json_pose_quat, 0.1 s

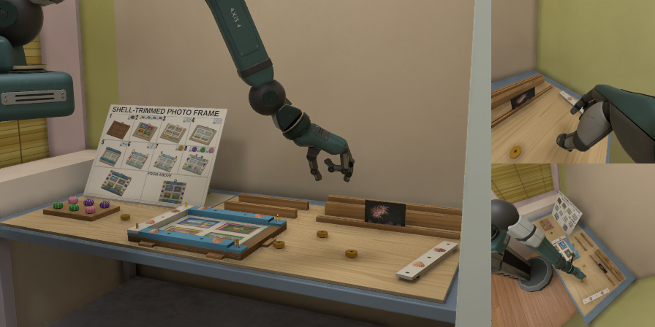R 634 -272 987, 36 21 -91, 55 -84 2, 29, tips 15 16 124, 15 77 126, 6 43 74. Base. Camera -268 -1136 1259, 60 78 -19, 79 -61 -1
{"arm": {"position": [0.634, -0.272, 0.987], "rotation": [0.051, -0.935, -0.282, -0.208], "gripper": 0.029, "thumb": [0.015, 0.016, 0.124], "index": [0.015, 0.077, 0.126], "middle": [0.006, 0.043, 0.074]}, "base": [0.000, 0.000, 0.000]}

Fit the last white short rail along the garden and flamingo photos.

{"arm": {"position": [0.671, -0.336, 0.989], "rotation": [0.045, -0.942, -0.235, -0.233]}}
